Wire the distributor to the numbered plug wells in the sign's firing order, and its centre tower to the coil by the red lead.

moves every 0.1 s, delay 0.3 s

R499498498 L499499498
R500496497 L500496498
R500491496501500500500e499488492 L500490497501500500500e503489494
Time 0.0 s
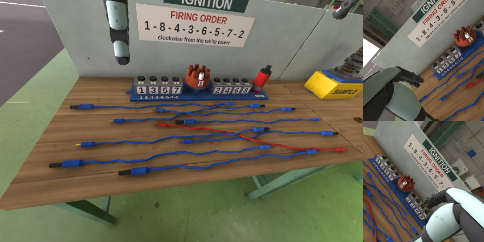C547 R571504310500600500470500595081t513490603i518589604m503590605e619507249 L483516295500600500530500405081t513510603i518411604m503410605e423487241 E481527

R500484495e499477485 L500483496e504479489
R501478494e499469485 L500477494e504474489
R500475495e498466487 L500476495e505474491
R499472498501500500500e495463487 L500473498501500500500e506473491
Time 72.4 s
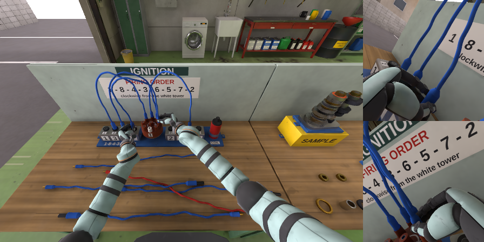C545 R471619371407526525526499597009t513527604i518549606m505549606e552611280 L434631369527520594596500472012t513474604i518449606m501449606e427626250 E500538

R530490490500500499500t500495500i500506500m500506500 L491490471499501502500t500505500i500494500m500494500e494505473
R536489485500499497500t500491500i500511500m500510500 L486490467498503504500t500509501i500489500m501490500e487504469
R538491479499498491500t500488501i500514500m499513500 L478492468494506508500t500509501i500489500m502490500e467496471
R538495474498497485500 L471494472490509513500m502493500e448486477
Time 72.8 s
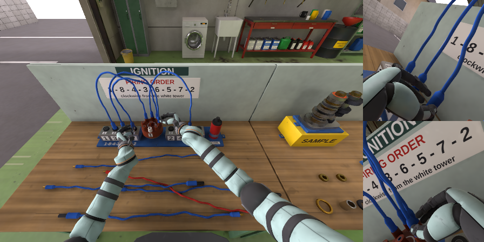C545 R478617369407527525526499597014t513525604i518551605m505552605e561613278 L432629363528520594596500472017t513476603i518447605m500446605e426628242 E500538

R534497473498497482500i500506500 L470496476489511516500i500497500m503497500e439477482
R531499474498496481500e540487499 L472498479488513516500
R528501477498496481500e536483501 L475499482487513516500
R525503480498496481500 L478499484487512517500
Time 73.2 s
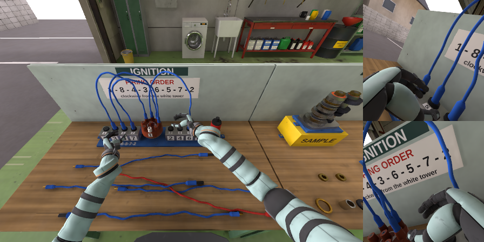C545 R492614362411539523524498597036t513515604i518564605m504564606e575613276 L423627351532532589593509463036t513485604i518436605m501436605e412625233 E500538

R522506481498496480500 L481499486487512517500
R520507483498496480500 L482501488487512517500
R518507484497496481500 L483501489487512517500
R517508485497496481500 L485501489487512516500
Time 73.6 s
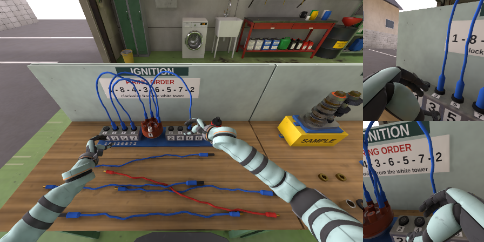C545 R506616352425564517518494598041t513513605i518566605m504566605e591607275 L412627342537557573579522443038t513486604i518435605m503436605e387609228 E500538

R517509485498496481500 L486502489487512516500
R517509486498497481500 L486502490487513517500
R516509486498497480500 L486501490487513517500
R515510486498497480500 L487502489487512516500
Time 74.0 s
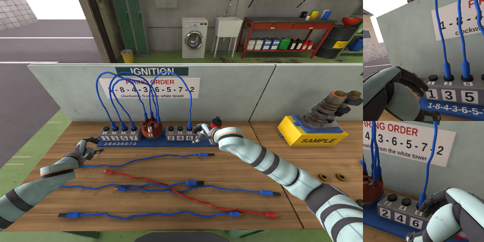C545 R516621344449585511509493599041t513513605i518566605m504566605e598601276 L404630336530581550558527423038t513486604i518435605m503436605e370584231 E500538

R515510486497497481500 L487502489487512516500
R516510485497496481500e502492506 L487502490487512517500
R516510485498496481500 L487502489488512517500
R515510486498497481500 L487502489488512516500
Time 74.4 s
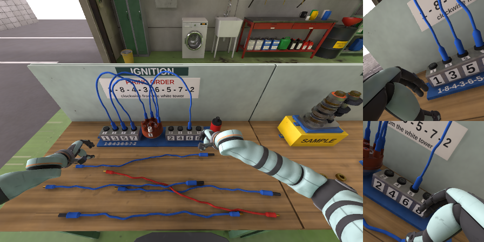C545 R523626338473596507503493600041t513513605i518566605m504566605e599599277 L398632332517594531538523410038t513486604i518435605m503436605e366570235 E500538

R514510486498497482500 L488504489488511516500
R513511486498497484500 L490505490489510515500
R509514488498498489500 L494509489492507510500
R505514490499499494500 L497511489495504505500
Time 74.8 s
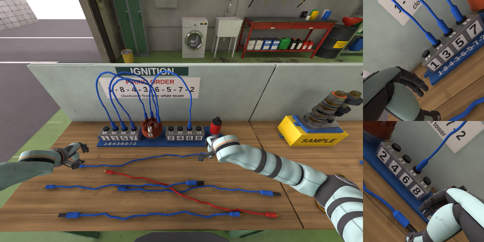C545 R531632331505600503496497600041t513513605i518566605m504566606e600596279 L390634326493599509513510401038t513486604i518435605m503436605e365558240 E500538

R503508494 L499506494
L501501497
hold
hold
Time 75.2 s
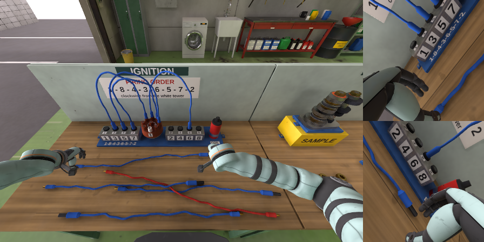C545 R535637327519598502493500600041t513513605i518566605m504566605e599598278 L387638322481598500503500400038t513486604i518435605m503436605e366558241 E500538

hold
hold
R501499499
R502500499
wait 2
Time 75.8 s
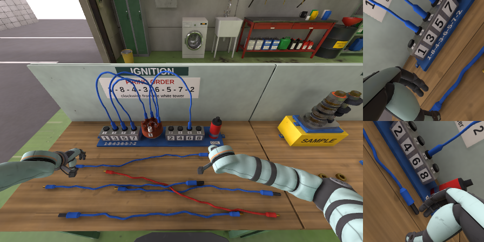C545 R535638327520598502493500600041t513513605i518566605m504566605e599598278 L387639321481598499503500400038t513486604i518435605m503436605e366558241 E500538

hold
B497503500
B490513500
B481525500
B474535500
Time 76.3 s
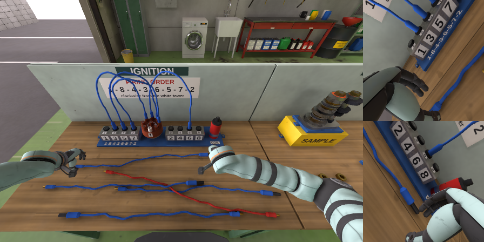C545 R535639327520598502493500600041t513513605i518566605m504566606e599598277 L387639321480598499503500400038t513486604i518435605m503436605e365558240 E500538

B470540500
L496500498 B470539499
B474534499
B481524500
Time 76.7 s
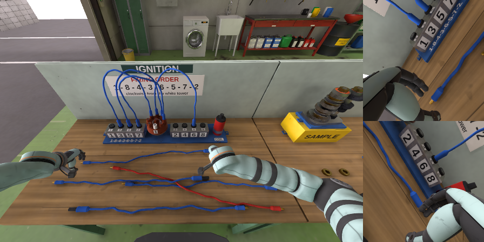C545 R534639326519598501493500600041t513513605i518566605m504566605e597598276 L386638320480598499503500400038t513486604i518435605m503436605e363558239 E500538

B491511500
hold
hold
hold
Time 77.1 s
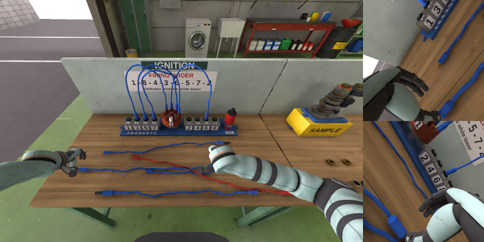C545 R537638328520598502493499600041t513513605i518566605m504566605e602598279 L388639322481598500503500400038t513486604i518435605m503436605e368559243 E500538

hold
hold
hold
hold
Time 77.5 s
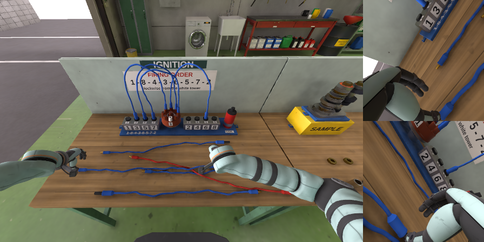C545 R535639327519598501493500600041t513513605i518566605m504566605e598598277 L386639321480598499503500400038t513486604i518435605m503436605e364559240 E500538

hold
hold
R500506499t500503500i500498500m500498500 L500506498t500498500i500502500m500502500
R499513498t500506500i500495500m500495500 L499513497t500495500i500505500m500505500
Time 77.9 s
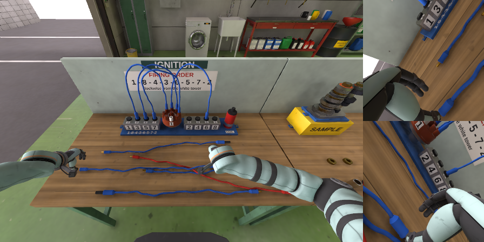C545 R535638327520598502493500600041t513513605i518566605m504566605e600598278 L387639321481598500503500400038t513486604i518435605m503436605e366559241 E500538

R500516498i500495500m500495500 L499516497i500505500m500505500
R500516498t499505500i500495500m500494500 L500517498t500495500i500506500m500505500
R501515499t499505500i500494500m500494500 L500515499t500496500i500506500m500505500
R501513499t500505500i500494500m500494500 L500513499i500506500m500505500
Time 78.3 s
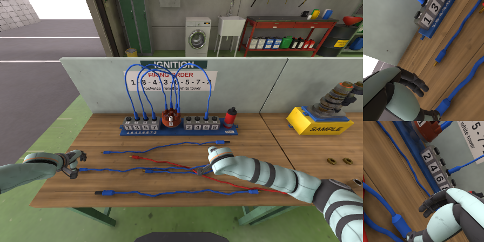C545 R535642326520598502493500600037t513515605i518564606m504564605e599600277 L386642321480598499503500400035t513485604i518437605m503437605e366561241 E500538

R500508499t500505500i500494500m500494500 L501509499t500497500i500506500m500506500
R501504499t500505500i500494500m500494500 L501504499t500496500i500506500m500506500
R501502499t500505500i500494500m500494500 Lt500496500i500506500m500506500
Rt500499500i500494500m500494500 L501500498t500496500i500506500m500506500
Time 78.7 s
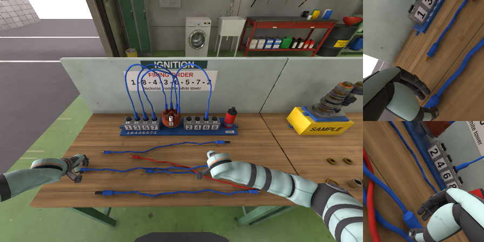C545 R535649326520598501493500600024t513521605i518557606m504557606e598602275 L386650321481598499503500400023t513480604i518444606m503444606e366567241 E500538

Ri500494500m500499500 Lt500496500i500507499m500506499
Rt501508498i499495498m500497498 Lt499500500i500508499m500501499
Rt501515496i499492497m500495498 Lt500499500i500506499m500502499
R501498499500501501500t502521494i499490495m500493497 L501499499t500492498i499506498m500503499
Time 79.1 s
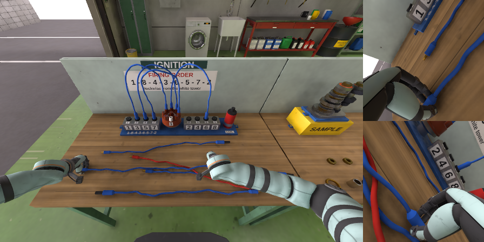C545 R535650327520598502493500600015t513524605i518551606m504551606e598602275 L386651321480598500503500400014t513476604i518449606m503450606e367569241 E500538

R501492501501502504500 L501492501500499496500t501485496i499509496m500505498
R501485504503504509500 L501483504501498491500t502481494i499510495m500506498
R502476508504507515500e513491497 L502472509501497485500
R503470511505509519500e516489496 L504464513501496480500t502487496i500508497m501505498
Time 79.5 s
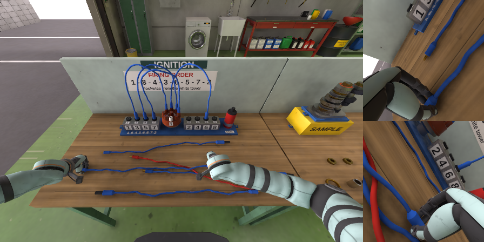C545 R535650326519598501493500600011t513525604i517549605m504550605e598602275 L386651321481598500503500400012t513477605i518453606m503452605e367569241 E500538

R503470514505510521500 L507461516502496478500t502486496
R502471516505510523500 L509463518502496476500t501487496
R502472517506510523500 L510466520502495476500m500505498
R502474517506510523500 L512467521502494476500
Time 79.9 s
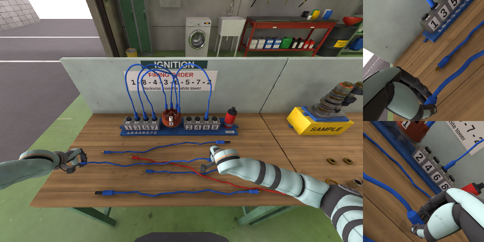C545 R535640331495600507506493600009t513527604i517549605m503549605e605598272 L388638326507600501509501400010t513475604i518452606m503452606e366556242 E500538

R501475517506511523500 L514469520502495476500i499509497
R501477517506511523500 L516471520502495476500t501485495i498510496
R500480517506510522500e499508492 L518474519502495476500t501483495i498512496m500506498
R500482516506510522500e496510493 L520476519502495475500t502482494i499512495m500506497
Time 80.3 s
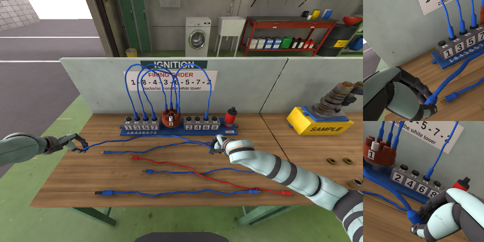C545 R534629338466593516522491597009t513527604i517549605m503549605e608598269 L393625334537593505515500401010t513475604i519452606m504452606e366552244 E500538

R499483515506511523500e492515491 L521479519502495475500
R499485515506511523500 L522482518502495476500
R498487515506511523500 L525484517502495477500
R497489516506511522500 L529485518502495477500
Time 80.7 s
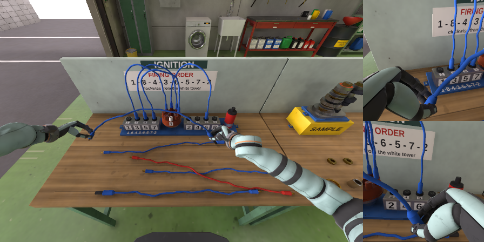C545 R533619347440574531540495591009t513527604i517549605m503549605e608601266 L401613344568573512522495403010t513475604i517453606m503453606e367559246 E500538

R496490519506510521500 L538486521502495478500e513534516
R495491521505509519500 L547489523502496480500e516530522
R494494522504506512500 L554493523502497487500
R493496522502503505500 L558495522501498494500
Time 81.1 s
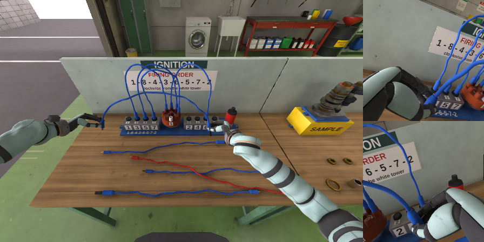C545 R531613355425547547555504583009t513527604i517549605m503549605e600610262 L413605353588543519527489404010t513475604i519453606m503453605e369570251 E500538

R492498521501501502500e487495518 L560498520
R493500521 L559500519
R493501521 L558502519
R493503521 L557505519
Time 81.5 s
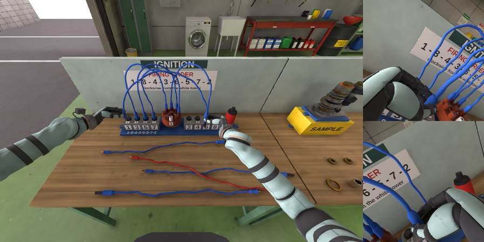C545 R528610365423529556561512578009t513527604i517549605m503549605e590615264 L436602364594524524528485405010t513475604i519453606m503453605e376577263 E500538

R491506521501500500500 L556507519501500501500
R488507521502500500500 L554508518502500501500e542501535
R481506522505501500500 L549507515506499501500
R476505522509501500500 L543506511509499501500
